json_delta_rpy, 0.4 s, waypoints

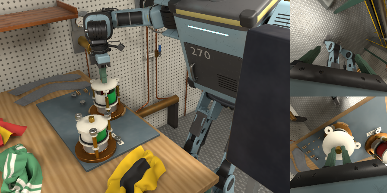R 404 -320 977, -1 0 -100, 38 92 -1, 19. L 153 221 708, 8 -29 -95, 37 -88 30, 110. Base. Camera 976 542 1487, -59 -63 -51, -72 69 -3

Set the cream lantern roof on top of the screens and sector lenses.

{"right": {"position": {"x": -0.8, "y": 0.7, "z": -7.8}, "grip": 0.08}, "left": {"position": {"x": -0.2, "y": -0.1, "z": -0.2}}, "base": {"forward": -0.2, "left": -0.1, "turn_left": 0.0}}
